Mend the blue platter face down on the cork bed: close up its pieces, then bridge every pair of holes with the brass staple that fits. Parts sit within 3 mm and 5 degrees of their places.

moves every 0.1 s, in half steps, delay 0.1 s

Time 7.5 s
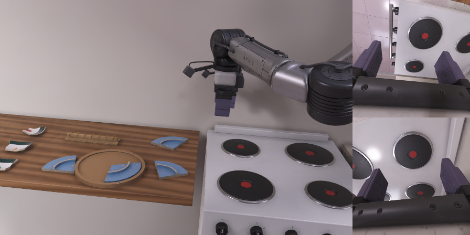C523 R558621581500600500510500600094e634603591 L538592486500600500510500600094e582554419

hold
R502502499
R507508496
R517520490502500500500
R527532482503498503500
R539544474505498505500
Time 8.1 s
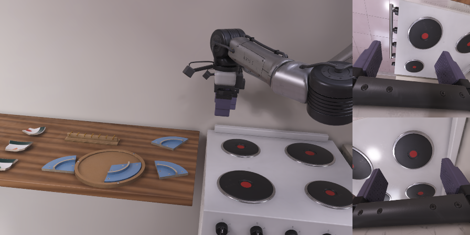C523 R560623580500600500510500600094e636605591 L537592486500600500510500600094e582554419

R553552467505498505500e559542485
R565556460505498505500e570546479
R574558454503498507500e581546480
R583556452502498509500e593542481
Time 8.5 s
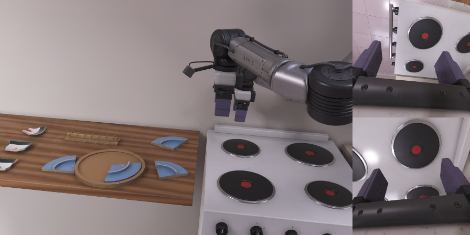C523 R570633574496600504508496600094e647613588 L537592486500600500510500600094e582555419

R592550449500498508500e600540478
R597542446500498508500e603534479
R597534446498498510500e605526479
R596524450498500510500e605518479
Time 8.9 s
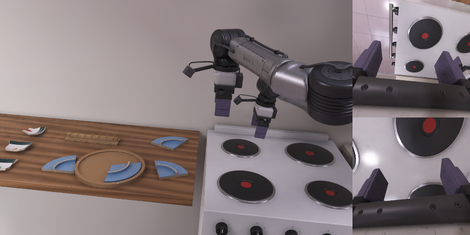C523 R588644563490599505507496600094e668621584 L537592486500600500510500600094e582555419

R593514454496502509500e602510478
R586506458494502507500e595506481
R576500464494502507500e584500485
R562496471496502507500e569496487
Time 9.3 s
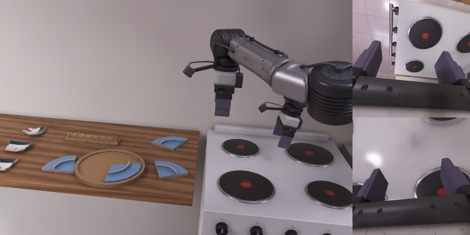C523 R608647553483599502508499600094e689623580 L538592486500600500510500600094e582554419

R548494478497502505500e556496488
R534494485497500503500
R520496492498500501500
hold
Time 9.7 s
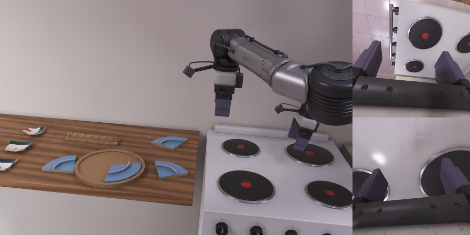C523 R619646548479598500509502600094e701623578 L538592486500600500510500600094e582555419

hold
hold
hold
L509502498500506500500
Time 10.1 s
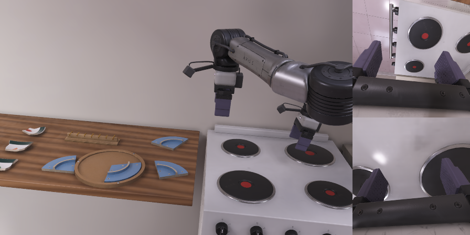C523 R619646548479598499509503600094e702622578 L537592486500600500510500600094e582555419

L519504496500516500500
L537508492500532500500
L552508489500546500500
L573512488500562500500
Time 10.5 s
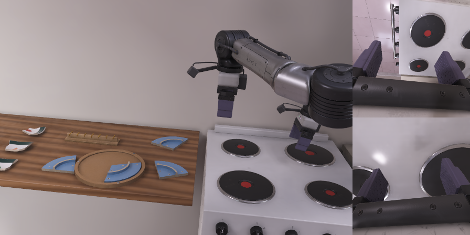C523 R619646548479598499509503600094e702623578 L541592486500600500521500598094e583555416

L586516485500572500500
L594518483500580498500
L597518481500582498500e517504455
L599518482500584500500
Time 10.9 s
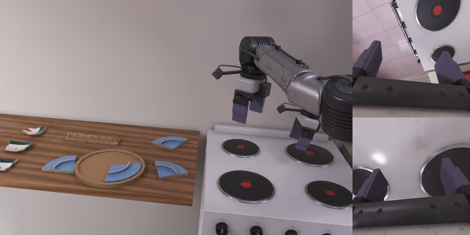C523 R619646548479598499509503600094e702623578 L558595483500600500565500576094e586558406

L599518482500584500500
L596516483499582498500
L592516484499580498500
L581514486500570500500
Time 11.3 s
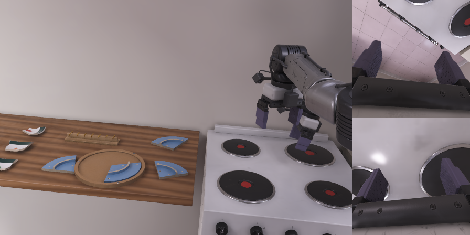C523 R619646548479598499509503600094e702623578 L578599479500600500597500526094e590559398

L566512489500556500500
L545508492500538498500
L526506496499522498500
L511502496500510500500
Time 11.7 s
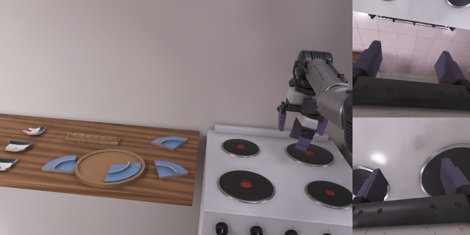C523 R619646548479598499509503600094e702623578 L592601477500600500599500484094e592560395

L504500501500504500500
hold
hold
hold
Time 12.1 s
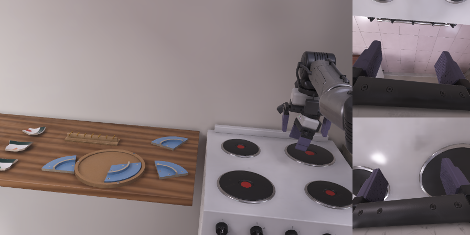C523 R619646548479598499509503600094e702623578 L594602476500600500598500479094e592561395

B503500497
B509500490
B516500483
B523500475
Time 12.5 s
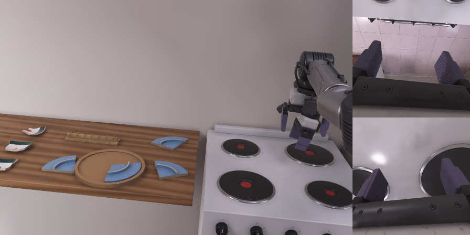C523 R619646549479598499510503599094e702623578 L593602477500600500598500478094e589561396

B529501469
B535502462
B541503456
B548504450
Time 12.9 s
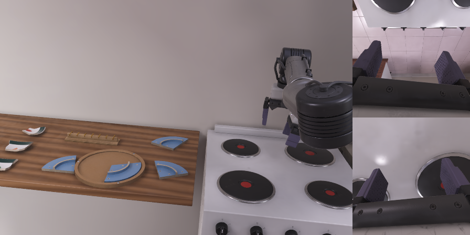C523 R613646555479598501519503598094e698622577 L580602487500600500595500470094e570561406

B554507445
B558510441
B562513437
B565517433
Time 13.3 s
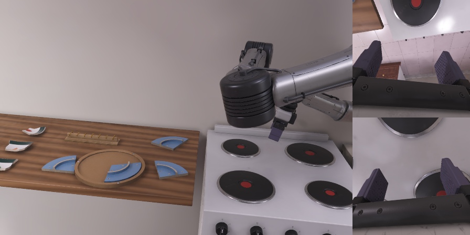C523 R601646567479598504534503594094e689622575 L558602504500600500590500456094e536561425

B568521430
B569525429
B569529427
B568533427
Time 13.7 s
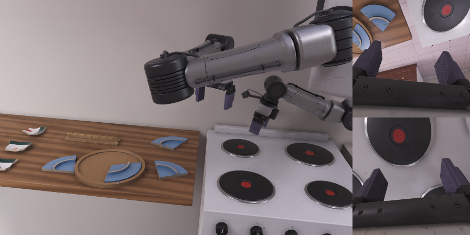C523 R587646579480598509552503586094e675622569 L533602526500600500579500439094e495561453

B566537427
B562539429
L500500498 B558541430
B553542433
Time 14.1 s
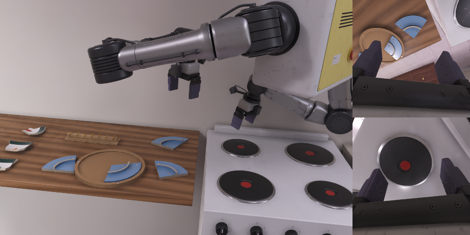C523 R573646588483598512569503573094e657622560 L509602547500600500564500423094e457561484

B548542436
B543541440
B538539444
B532537449
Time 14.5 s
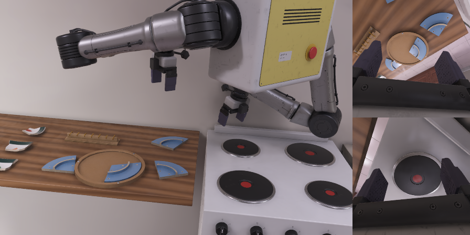C523 R563646593485598516581503559094e640622550 L492602565500600500549500413094e429561513

B527534455
B522529461
B517524468
B512519474
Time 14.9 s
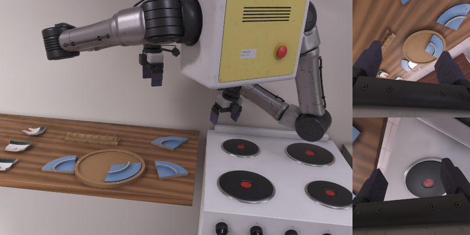C523 R556646594487598517588503547094e627623541 L482602576500600500537500407094e413561533

B509514481
B506509488
hold
hold
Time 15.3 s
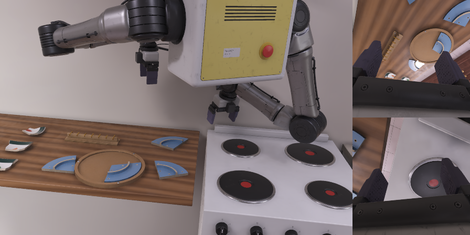C523 R554646595489598518591503542094e621623537 L479602581500600500531500405094e408561542

hold
hold
hold
hold
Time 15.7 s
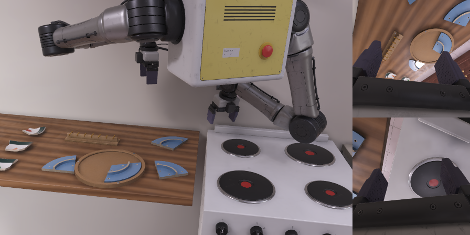C523 R554646594489598518591503542094e621623537 L479602581500600500531500405094e408561542

L502502500500500500460
L508510502500500500460
L516524504500500500460
L531546509
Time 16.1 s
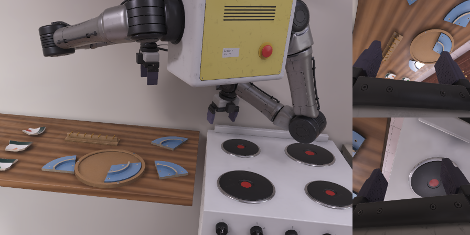C523 R554646594489598518591503542094e621623537 L480603581500600500531500405090e408561542

L544568514500500500460
L554590517500500500460
L556602515500500500463
L553610512
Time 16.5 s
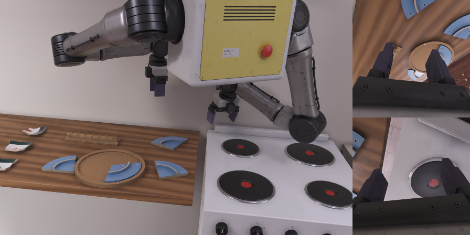C523 R554646594489598518591503542094e621623537 L489618584500600500531500405054e415570547

L548614513
L539618511
L531618509
L519610505
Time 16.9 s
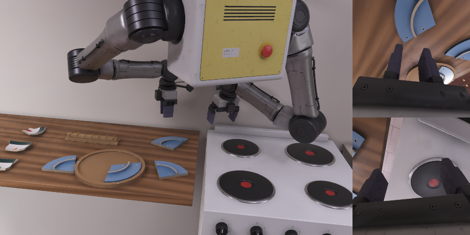C523 R554646594489598518591503542094e621623537 L499642586500600499531499405030e426583549

L512596503e530536493
L505568503
L501542502
L500518500
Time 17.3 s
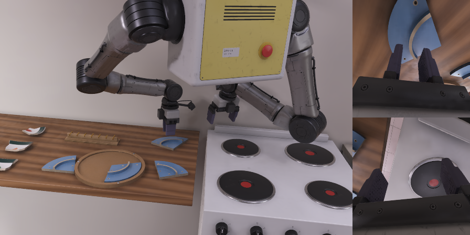C523 R554646594489598518591503542094e621622537 L501660587500600499531500405030e433591548

hold
L500500500
hold
L500502500
L505506503
L511512505
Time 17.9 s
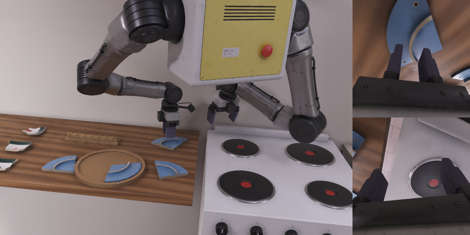C523 R554646594489598518591503542094e621622537 L501662587500600500531500405030e434592547

L511524505
L507534504
L502530500500498500500
L502518500500498500470
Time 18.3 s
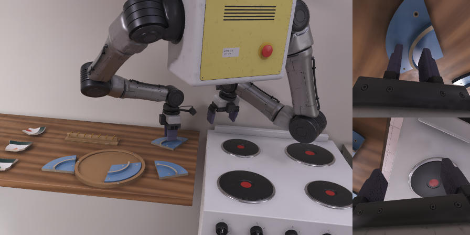C523 R554646594489598518591503542094e621622537 L503666588500600500531500405030e437594548

L500508500
hold
hold
hold
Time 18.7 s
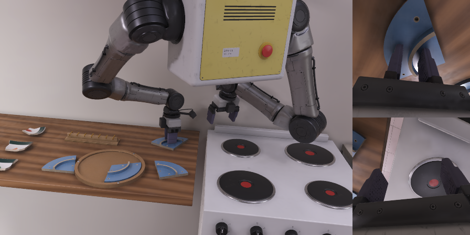C523 R554646594489598518591503542094e621622537 L503669588500600500532500405024e438596547

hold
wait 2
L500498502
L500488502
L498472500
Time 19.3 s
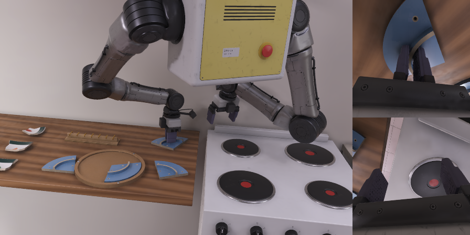C523 R554646594489598518591503542094e621622537 L503669588500600499532500405012e438596547

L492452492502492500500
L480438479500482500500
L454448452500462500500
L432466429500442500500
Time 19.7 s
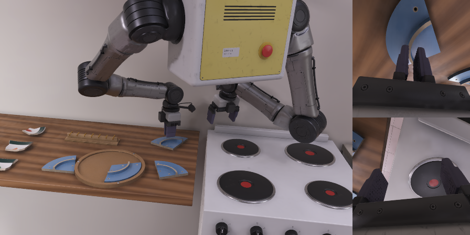C523 R554646594489598518591503542094e621622537 L501660586500600500537500407010e433593546

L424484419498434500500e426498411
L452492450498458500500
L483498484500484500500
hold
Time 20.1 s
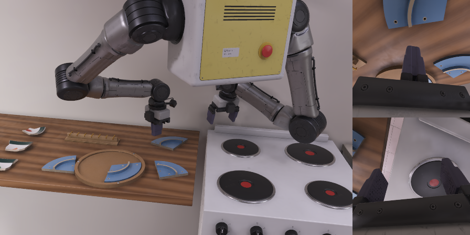C523 R554646594488598518591503542094e621622537 L488655573500600500569500427000e420592532

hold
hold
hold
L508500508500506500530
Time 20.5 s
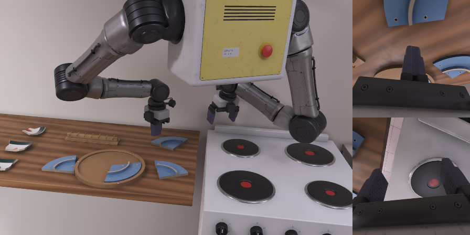C523 R554646594489598518591503542094e621622537 L489655573500600500569500428000e420592531

L518502519500516500500
L534504539500530498500
L547508552500542498500
L556518560500548500500
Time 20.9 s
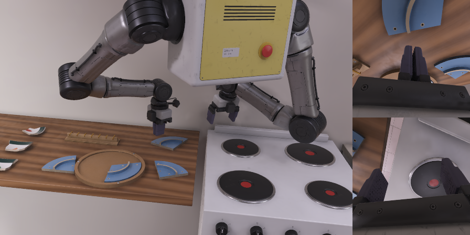C523 R554646594489598518591503542094e621622537 L492656576500600500561500421007e423592536

L553528555500546500500
L536530539500532500500
L518528521500516498500
L507518506500506498500
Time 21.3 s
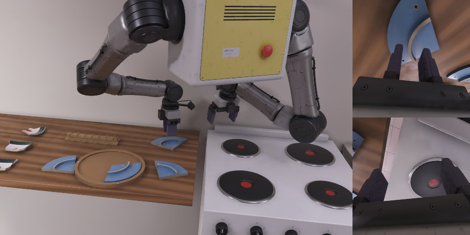C523 R554646594489598518591503542094e621622537 L502660588501600500534499406030e434593547

L502508500
hold
hold
L499508498500500502500
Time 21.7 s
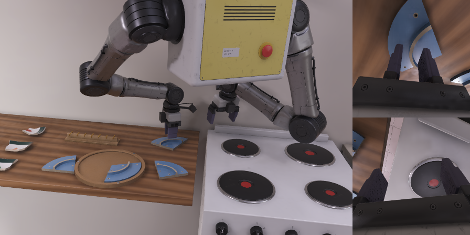C523 R554646594489598518591503542094e621622537 L503663588501600500532499405030e436593548

L497516497501500502500
L499524498
L499524498
L500520498
